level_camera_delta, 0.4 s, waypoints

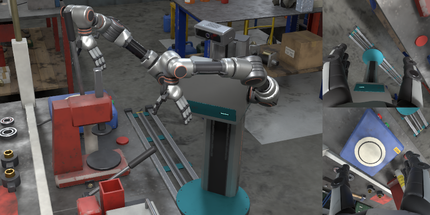R -336 785 1923, 0 100 0, 90 0 -43, 126, tips 0 -75 145, 23 74 147, 0 74 147, -23 74 147. L 39 890 1637, 0 100 0, -90 0 43, 126, tips 0 76 145, 23 -74 147, 0 -74 147, -23 -74 147. Base. Camera 1074, 0 46 89, 100 0 0

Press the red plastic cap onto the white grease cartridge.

R513501485500500500489t500510500i500490500m500490500r500490500 L500500500500500500500 B501500500
